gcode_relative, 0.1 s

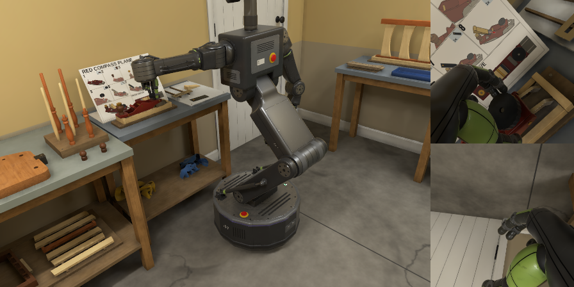R 181 -361 435, 81 -59 4, 15 13 -98, 70, tips 15 5 124, 24 89 125, 6 90 126, -10 40 66, -22 39 60. L 445 311 860, -1 0 -100, -97 22 1, 62, tips 15 -8 124, 24 -85 126, 7 -85 126, -10 -41 65, -21 -39 59. Base. Camera -1033 1173 1443, 67 -57 -48, -68 -73 -7

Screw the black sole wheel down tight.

T1 G91 G1 X0.0 Y0.0 Z0.0 A0.0 B0.0 C0.0 S69.6
T2 G91 G1 X0.6 Y-0.2 Z1.1 A0.2 B0.0 C0.0 S52.4
